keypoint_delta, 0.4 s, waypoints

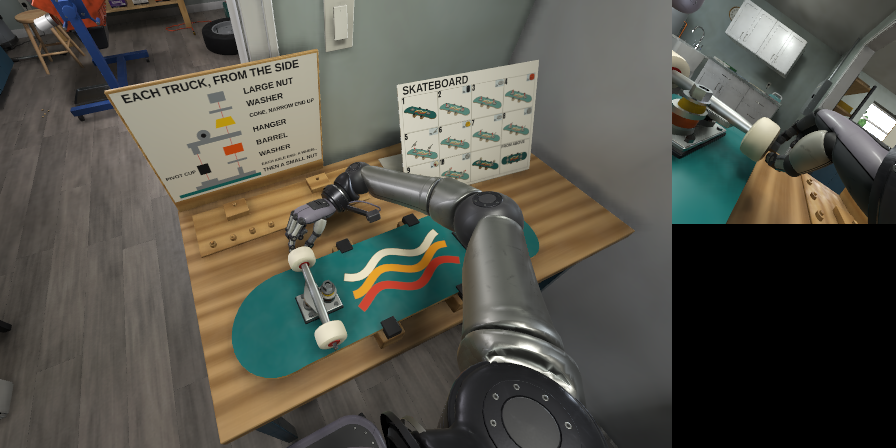R -79 530 349, -38 75 -54, -73 -60 -32, 8, tips 13 24 104, 13 53 106, 5 36 62, -8 34 55. Base. Head -25 52. Camera 637, 0 79 62, 100 0 0

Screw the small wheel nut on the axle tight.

R496496498503502502512513506t500504500i500496499m500500500r500500500 B500500500
